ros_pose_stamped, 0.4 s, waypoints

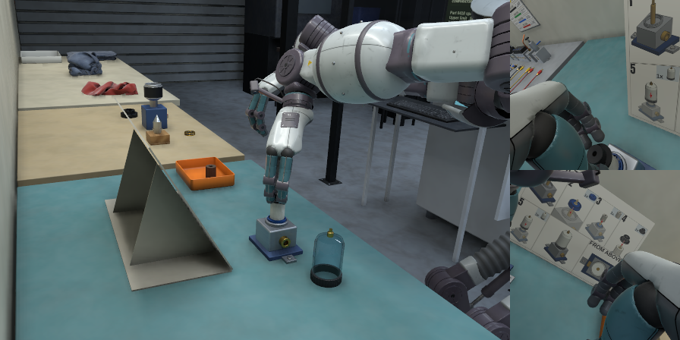R 733 -78 995, 1 0 -100, 99 17 1, 47, tips 22 25 153, 34 92 155, 9 91 155. L 774 185 933, 2 -2 -100, -29 -96 1, 31, tips 22 -32 153, 34 -83 155, 9 -84 155. Camera 966 1044 1293, -15 -93 -34, -99 15 4
right_pose: {position: {x: 0.7333, y: -0.0784, z: 0.9947}, orientation: {x: 0.644, y: 0.765, z: 0.001, w: 0.004}}
right_gripper: {position: 0.0466}
right_thumb: {thumb_x: 0.0215, thumb_y: 0.0245, thumb_z: 0.1534}
right_index: {index_x: 0.0337, index_y: 0.0917, index_z: 0.1547}
right_middle: {middle_x: 0.0087, middle_y: 0.0914, middle_z: 0.1547}
left_pose: {position: {x: 0.7742, y: 0.1848, z: 0.9327}, orientation: {x: 0.989, y: -0.145, z: 0.009, w: 0.008}}
left_gripper: {position: 0.0310}
left_thumb: {thumb_x: 0.0218, thumb_y: -0.0323, thumb_z: 0.1530}
left_index: {index_x: 0.0340, index_y: -0.0833, index_z: 0.1549}
left_middle: {middle_x: 0.0095, middle_y: -0.0842, middle_z: 0.1548}

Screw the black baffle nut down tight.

right_pose: {position: {x: 0.7335, y: -0.0779, z: 0.9950}, orientation: {x: 0.644, y: 0.765, z: 0.001, w: 0.004}}
right_gripper: {position: 0.0473}
right_thumb: {thumb_x: 0.0216, thumb_y: 0.0244, thumb_z: 0.1535}
right_middle: {middle_x: 0.0087, middle_y: 0.0913, middle_z: 0.1547}
left_pose: {position: {x: 0.7740, y: 0.1860, z: 0.9326}, orientation: {x: 0.978, y: 0.206, z: 0.004, w: -0.001}}
left_gripper: {position: 0.0219}
left_thumb: {thumb_x: 0.0217, thumb_y: -0.0363, thumb_z: 0.1540}
left_index: {index_x: 0.0340, index_y: -0.0772, index_z: 0.1549}
left_middle: {middle_x: 0.0095, middle_y: -0.0782, middle_z: 0.1548}
